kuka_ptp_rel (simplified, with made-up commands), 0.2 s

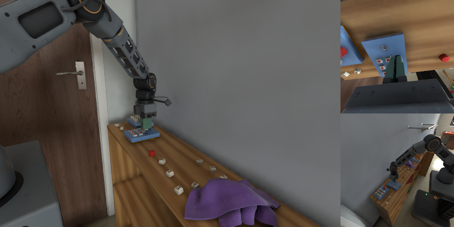R joints -23 47 87 0 46 31, 543 200 62, 1 0 -100, -14 -99 0, 3. Torso joints 465. Base. Camera 164 -386 318, 63 72 -28, 75 -66 2

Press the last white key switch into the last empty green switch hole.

PTP_REL {A1 0.07, A2 0.91, A3 -0.22, A4 0.00, A5 -0.71, A6 -0.07}
GRIP(0.3)
